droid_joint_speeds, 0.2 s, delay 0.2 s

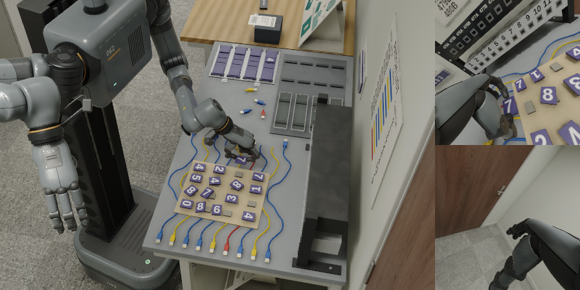R joints 83 144 -68 113 -84 76 -142, 359 -519 482, -1 0 -100, 71 -71 0, 96, tips 17 -13 122, 29 106 123, 6 107 125, -18 107 121. L joints 2 16 -47 108 -23 -86 72, 466 83 50, 0 0 -100, -92 -39 0, 18, tips 17 -22 108, 26 -70 109, 6 -44 68, -13 -41 61. Torso joints 731. Base. Camera 902 -933 1296, -31 61 -73, 89 45 -1

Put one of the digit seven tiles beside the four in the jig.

[0.00, 0.00, -0.01, -0.01, 0.00, -0.01, -0.01, 0.00, 0.000, 0.000, 0.000, 0.000, 0.000, 0.000, 0.000, 0.000, 0.000, 0.000, 0.000, 0.000, -0.51, 0.56, 0.50, 0.48, 0.31, 0.33, -0.17, 0.96, 0.000, 0.000, 0.000, 0.000, 0.000, 0.000, 0.000, 0.000, -0.010, -0.001, -0.004, -0.015, -0.001, 0.000, 0.000, 0.00]
